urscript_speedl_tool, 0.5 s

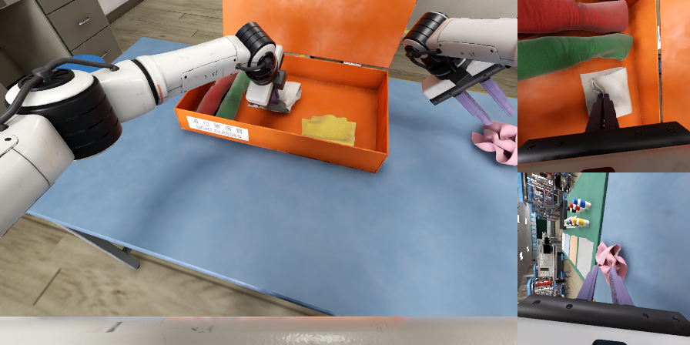R 529 364 414, 81 53 -24, -51 85 16, 28. L 43 437 563, 20 83 52, 29 -56 77, 3. Base. Head 0 55. Camera 460, 0 82 57, 100 0 0

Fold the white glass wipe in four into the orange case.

speedl(in_tool([0.000, 0.000, 0.000, 0.00, 0.00, 0.00]), a=5) # right
rq_move(200) # right
speedl(in_tool([-0.002, 0.033, 0.023, -0.10, 0.03, -0.05]), a=5) # left
rq_move(245) # left
set_base([0.000, 0.000, 0.000])
set_head([0.00, 0.00])
